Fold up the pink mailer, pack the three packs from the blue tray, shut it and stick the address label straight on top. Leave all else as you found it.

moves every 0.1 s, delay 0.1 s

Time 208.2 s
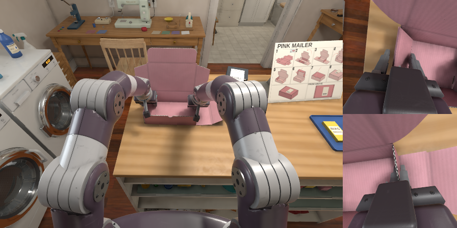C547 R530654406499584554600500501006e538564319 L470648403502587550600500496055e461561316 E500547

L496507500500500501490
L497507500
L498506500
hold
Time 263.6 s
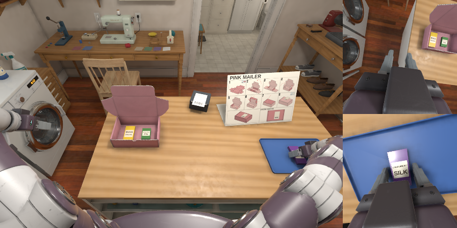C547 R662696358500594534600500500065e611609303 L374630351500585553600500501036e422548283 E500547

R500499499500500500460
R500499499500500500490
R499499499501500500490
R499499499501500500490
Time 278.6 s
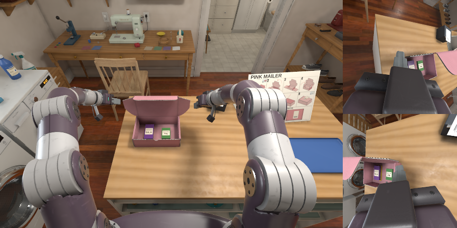C547 R530653406458575552591534525000e551570318 L429653411543569558590466473000e427579321 E500547

R499499505 L501498499
L501498499
hold
hold
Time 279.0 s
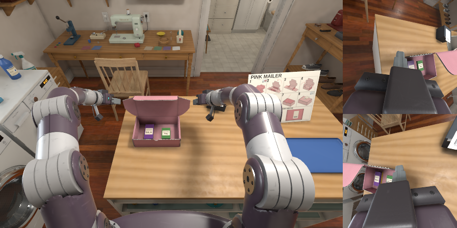C547 R530653411456569557590534528000e552574319 L430653411543569558590466473000e428579321 E500547

hold
R499500499
R499500499 L500500498
hold
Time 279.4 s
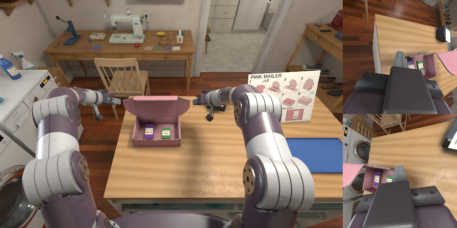C547 R529653411456569558590534528000e551574320 L430653411543569558590466473000e428579321 E500547

hold
R500499499
hold
R496499498 L505499498
R488499498 L511499498
R486499497 L513498497
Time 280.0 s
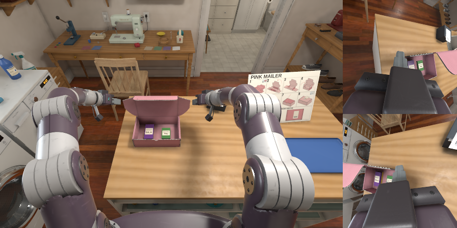C547 R529653411456569558590534528000e551574319 L430653411543569558590466473000e428579321 E500547

R492499497 L508498497
R495499495500499500500 L505499496
R496499494 L505499494
R496500490500498502500 L505500490500502499500
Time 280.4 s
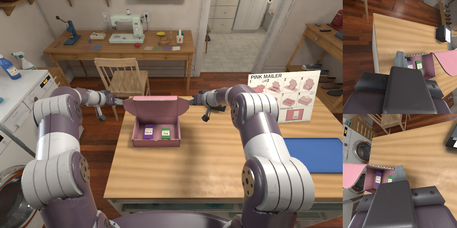C547 R525653410457569558590533528000e549573318 L433653410542569559591467473000e430577320 E500547

R496501484500497503500 L506501485500503497500
R495501481500496504500 L506501482500503496500
R494502482500496504500 L507502482499504495500
R492502483500496505500 L509502483499505495500
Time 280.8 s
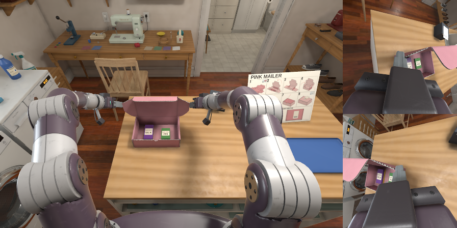C547 R525653405453568557588535530000e550572316 L434653405545568558589465471000e429575318 E500547

R489502483500495505500 L512503483500505495500
R486503483499495505500 L515504483500505495500
R484505482499495506500 L517505483499505495500
R481506484499496505500 L520506484499504495500
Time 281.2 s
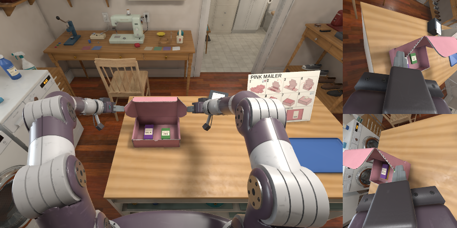C547 R520654397445564554583542536000e550573313 L439654398555563555584458465000e429574316 E500547

R479506486 L522506486
R477505489 L523505489
R477504492500499500500 L524504493
R494500495500501500500 L507500495500498500500
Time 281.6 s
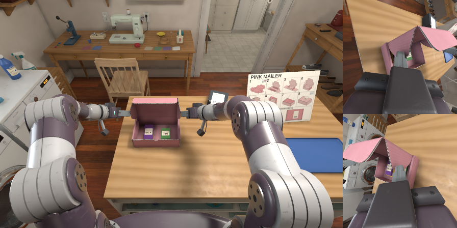C547 R511656392441562552581545538000e546573311 L448656393558562553581455463000e433573314 E500547

R523493496500505500500 L478493496500495501500
R541489504500508499500 L460489504500492501500
R542490519500510498500 L460490518499490502500
R527492533499510499500 L473491533499491501500
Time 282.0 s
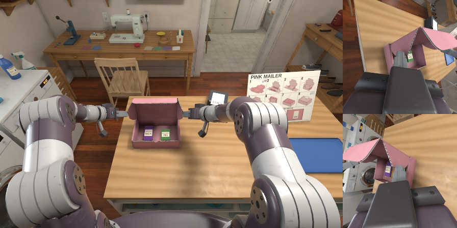C547 R521654393447563557584544531000e550571310 L438654394552563558585456471000e428572313 E500547

R507492543499507501500 L493490544500493499500
R496492537500504501500 L505492537500495499500
R497494517 L505495517
R500495502
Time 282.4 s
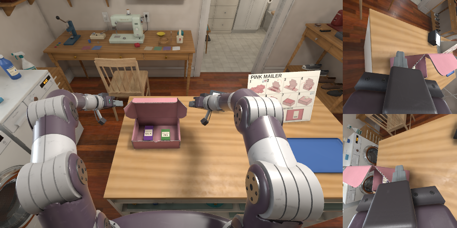C547 R523651408451563560586545523000e550574315 L435652408548563561587455479000e429576318 E500547

hold
hold
hold
hold
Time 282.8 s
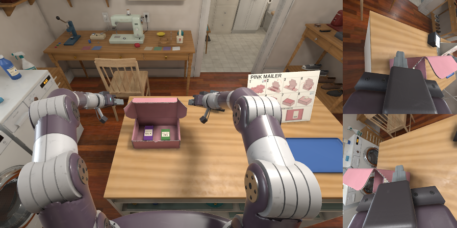C547 R524650409452563561587545523000e550574317 L435651409547563562587455479000e429576319 E500547

R501501501 L501500501
L500499500
hold
R501499499 L500499499
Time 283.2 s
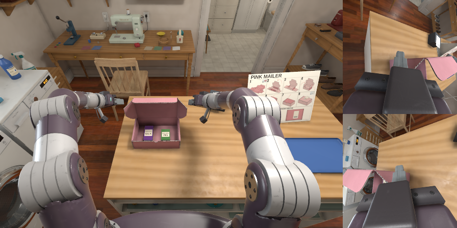C547 R524651409452563561587545523000e550574317 L435651409547563562587455479000e429577319 E500547

R501499499
R500499499 L502499499
R487498495500498503500 L514498494501502497500
R470498490501495507500 L528498488502505493500
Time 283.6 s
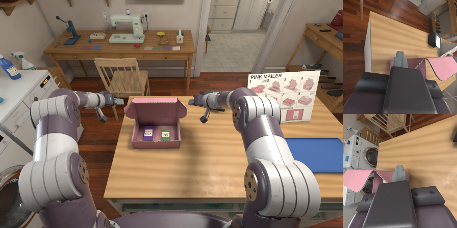C547 R524651409452563561587545523000e550574317 L435651409547563562587455479000e429577319 E500547

R467498490501495507500 L530498489502506493500
R475498494501496505500 L526499494501505495500
R480500496501497503500 L521500498500503497500
R483500499 L518501500
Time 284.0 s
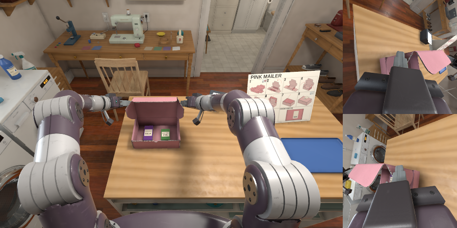C547 R512650406443558558581551528000e546576317 L446651406556557560581449472000e432576319 E500547

R489501499 L513501500
hold
hold
R496502492 L507502493
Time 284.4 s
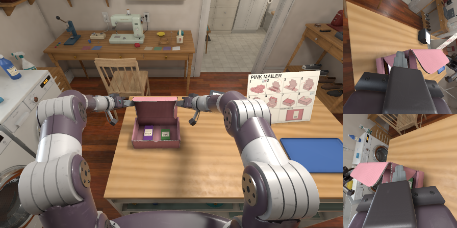C547 R508650406442557559580552529000e545576316 L449651406557557560581448472000e434576319 E500547

R496503486 L507503486
R496505480e499495495 L507505480e502500498
R496508478 L507508478
R496512476 L507512476
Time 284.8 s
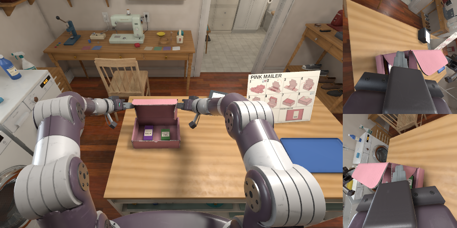C547 R508652401442556559580552529000e545574313 L449652401557556560581448472000e434574315 E500547

R496516474 L506517475
R496521474498498500500 L506522474
R496526475 L506527475e498506498
R496530478 L506530479e497508502
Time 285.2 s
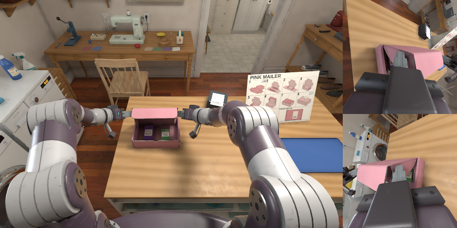C547 R508657391442556559580552529000e545576309 L449657391557555561581448472000e433574313 E500547

R495531482 L506531482
R496529485 L505530485
R499525487 L502526487499501500500
R515513492499501498500 L486515491499499503500
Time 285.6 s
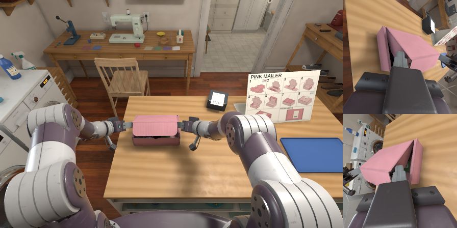C547 R508669382442557558580552529000e545581307 L450669382557556560581448472000e431579312 E500547

R532500497499503495500 L470501496499497505500
R537486502499504494500 L464486502499496506500
R533478505499505494500 L468478505498495506500
R520485503 L481484503
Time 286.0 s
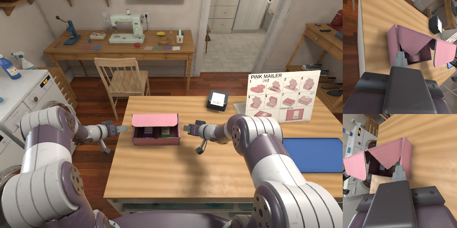C547 R520667382448561561585547524000e549576304 L438667382550560562585453477000e427575309 E500547

R508494501499501498500 L494493501
L500499500500500501500
hold
hold
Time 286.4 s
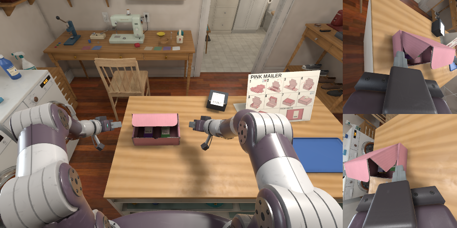C547 R524665383451563561586545522000e550574304 L435665383548562562587455479000e427574309 E500547

hold
R501499499
hold
L501498498
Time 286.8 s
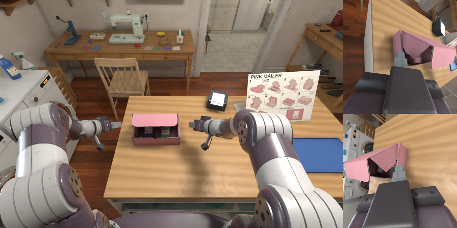C547 R524665383451563561586545522000e550574304 L435665383548562562587455479000e427574309 E500547

L501498497
hold
hold
hold
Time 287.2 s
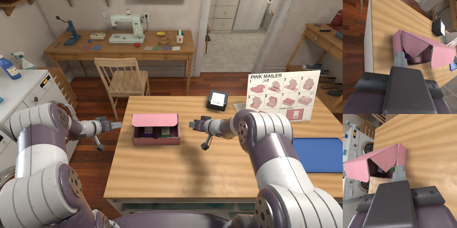C547 R524665383451563561586545522000e550574304 L435664382548562562587455479000e427574308 E500547

R495484498503492494500 L500501509499500501500
R491469497506485489500 L500503518499500502500
R489463496506482487500 L501504520499500503500
R488464496506481487540 L501503520498500503500
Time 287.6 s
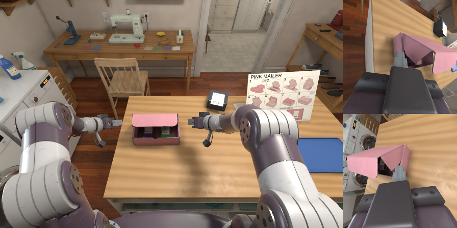C547 R521654382449565556586532540000e549567301 L435666388546565561588457479000e428576312 E500547

R485469497506481487540 L501503521498500503500
R481475498506481487540 L501503521499500503500
R475484498506481487529e489487504 L501503521499500503500e502506507
R469492498506481487500 L501503521498500503500
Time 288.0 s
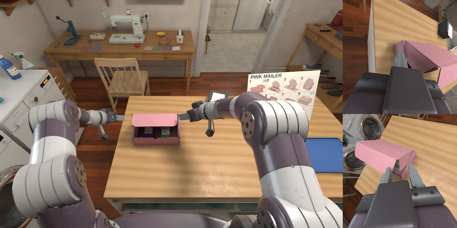C547 R514645382448570549577514562062e546561299 L435668397544568559589460480000e428579317 E500547

R465497499506482487500 L501504521498500503500
R464500499506482488500 L501505520499500502500
R463500499506482488500 L502505520499500503500
R463500499506482487500 L504507519499500503500
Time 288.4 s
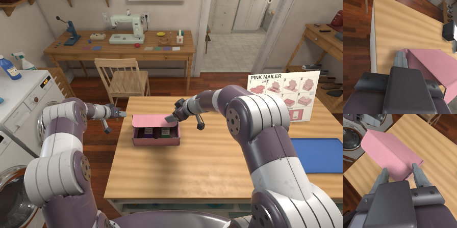C547 R498645381450576541557494582066e540560302 L435671406542571557591462480000e429585322 E500547

R463500499506482487500 L505508518499500503500
R463500499506482488500 L506510517498500503500
R464500499506482488500 L508511516498500503500
R464500499507482487500 L508511516499500503500
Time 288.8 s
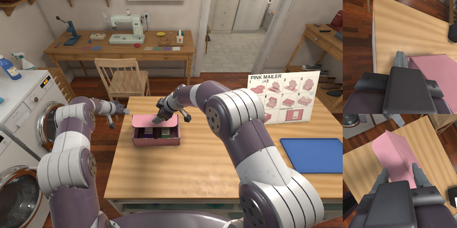C547 R482645382455582534530478593066e530561306 L437675415539575554592466481000e431591328 E500547

R464500499507482487500 L508511515499500503500
R466500499506483489500 L508511514499500503500
R480500499503490493500 L506507508
hold
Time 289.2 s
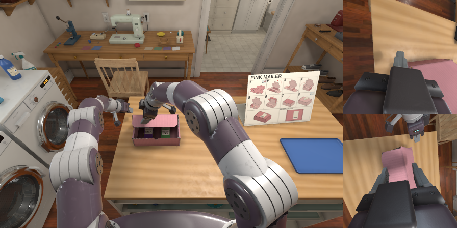C547 R467646382462587531500467594066e520564309 L440681421536577552593469481000e434599333 E500547

R501498498501499501500
hold
hold
hold
